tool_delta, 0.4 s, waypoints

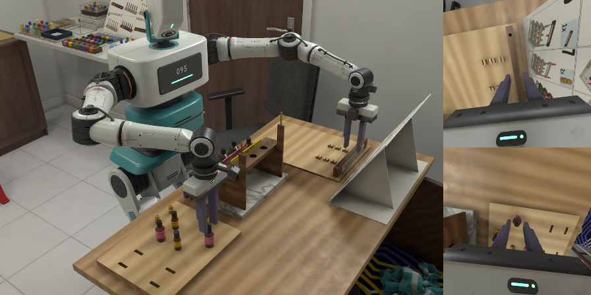R -62 826 998, 0 100 0, -60 0 -80, 35. L 444 850 1440, 0 100 1, 79 0 -61, 36. Base. Camera 922, -2 51 86, 100 3 0

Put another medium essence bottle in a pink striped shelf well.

R500500514500500500465 L500501500499500499500 B500500500
